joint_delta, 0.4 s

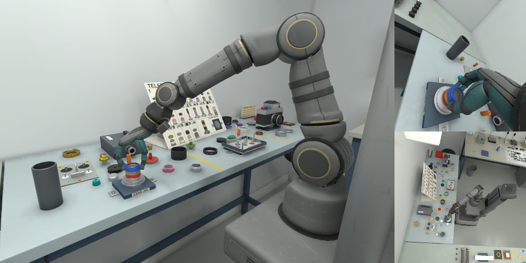R joints -3 12 33 111 12 23 -26, 418 295 65, -1 2 -100, 64 77 1, 35, tips 12 15 104, 20 62 105, 5 62 105. Torso joints 462. Base. Camera -101 502 314, 74 -62 -27, -64 -77 2

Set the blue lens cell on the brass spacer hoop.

R499501500500499500501509t500494500i500508500m500507500 B500500500
